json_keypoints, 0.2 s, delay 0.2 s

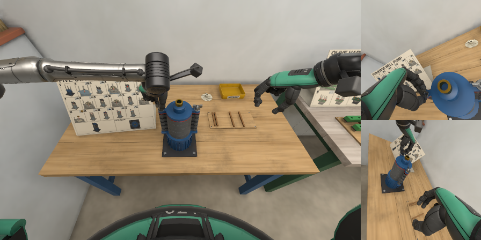R 397 -273 317, 1 -1 -100, 70 71 0, 36, tips 15 21 124, 24 72 126, 6 73 125, -10 40 66, -21 39 60. L 448 71 267, -1 -1 -100, -92 -38 1, 9, tips 14 -35 124, 23 -58 125, 6 -60 125, -10 -41 57, -22 -41 52. Base. Head 0 49. Camera 98 -1 621, 62 0 -78, 0 -100 0
{"right": {"points": [396.1, -271.8, 437.5, 377.7, -292.7, 317.4, 417.2, -252.4, 317.6], "thumb": [14.7, 21.1, 124.5], "index": [23.7, 72.5, 125.6], "middle": [6.0, 72.5, 125.3], "ring": [-9.8, 40.3, 66.1], "little": [-20.8, 39.2, 59.7]}, "left": {"points": [448.9, 71.4, 386.7, 434.8, 65.2, 266.9, 461.2, 76.1, 266.6], "thumb": [13.8, -35.3, 123.7], "index": [23.3, -57.6, 125.0], "middle": [6.3, -60.0, 125.0], "ring": [-10.2, -41.4, 56.7], "little": [-21.6, -40.9, 51.6]}, "base": [0.0, 0.0, 0.000], "head": [0.001, 0.850]}

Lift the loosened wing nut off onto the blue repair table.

{"right": {"points": [396.1, -270.9, 437.7, 377.7, -291.9, 317.6, 417.4, -251.5, 317.8], "thumb": [14.7, 20.3, 124.5], "index": [23.7, 72.7, 125.6], "middle": [6.0, 72.7, 125.4], "ring": [-9.9, 40.4, 66.5], "little": [-21.3, 39.3, 59.6]}, "left": {"points": [449.3, 71.9, 391.5, 442.3, 64.5, 271.6, 455.1, 79.9, 271.5], "thumb": [17.8, -51.2, 118.7], "index": [22.4, -50.6, 123.0], "middle": [5.8, -51.3, 121.1], "ring": [-10.2, -43.3, 55.7], "little": [-21.6, -41.9, 50.6]}}
